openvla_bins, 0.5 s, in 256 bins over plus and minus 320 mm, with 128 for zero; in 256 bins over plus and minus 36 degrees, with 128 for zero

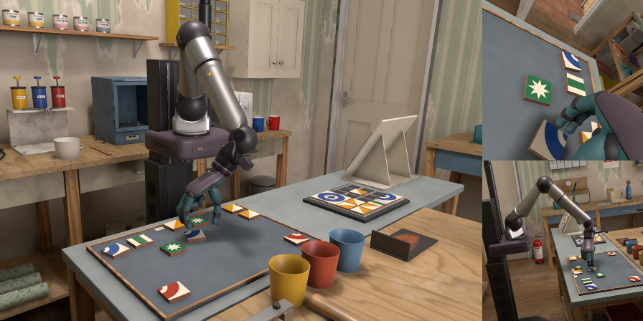R -103 157 1001, -3 97 24, -93 6 -35, 55, tips 15 12 125, 24 81 125, 7 82 125, -10 40 66, -21 39 60. Base. Camera 1311, 3 -97 -24

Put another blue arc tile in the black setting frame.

127 130 128 128 130 129 145 128 128 128 128 128 128 128 128 128 128 128 128 128 128 128 128 128 128
